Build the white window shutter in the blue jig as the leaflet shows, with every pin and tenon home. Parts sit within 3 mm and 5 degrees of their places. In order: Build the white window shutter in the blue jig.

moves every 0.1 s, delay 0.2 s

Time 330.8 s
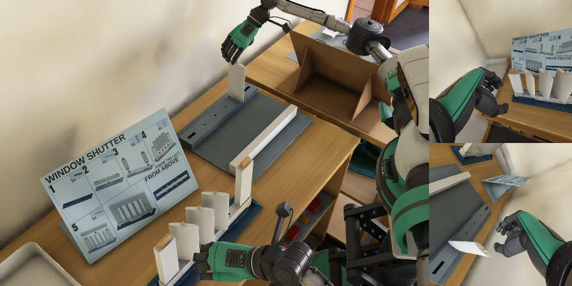C546 R511729576467592520444498417025t511527624i521567626m504567626r487570622l473573609e613694555 L497716373486592536598519490044t512483624i521424626m504423625r488423621l472421609e590710306

R501500506501501500500
hold
hold
R499510501500499499500
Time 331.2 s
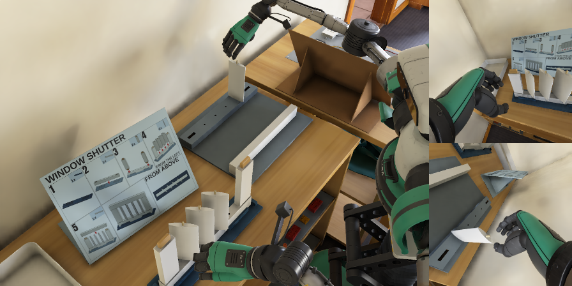C546 R511730583467592521442498419025t511527624i521567626m504567626r487570622l473573609e610695554 L497716373486592536598519490044t512483624i521424626m504423625r488423621l472421609e590710306

R499521501
R499526500500499499500
R500524500e501503500
R500520500
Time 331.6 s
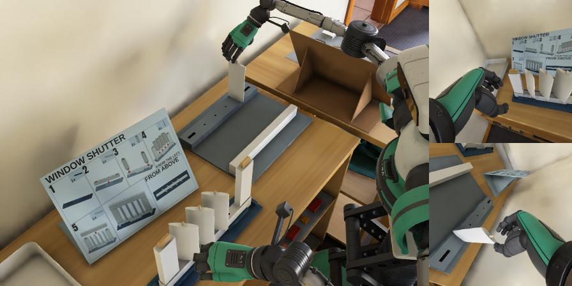C546 R511735583468592521443499418025t511527624i521567626m504567626r487570622l473573609e609696554 L497716373486592536598519490044t512483624i521424626m504423625r488423621l472421609e590710306

R501517501
R501511500
hold
hold
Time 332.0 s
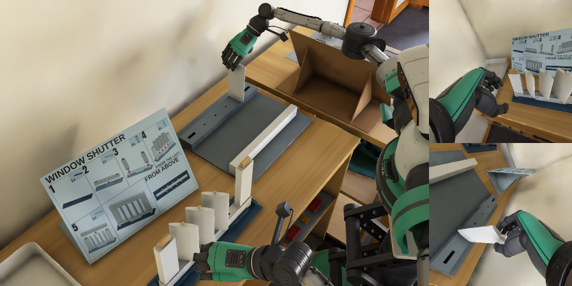C546 R511744583469593521443499418025t511527624i521567626m504567626r487570622l473573609e610698553 L497716373486592536598519490044t512483624i521424626m504423625r488423621l472421609e590710306

hold
Rt501513500i501493500m500492501
hold
Ri500493500m500491499
Ri499493499m500493498
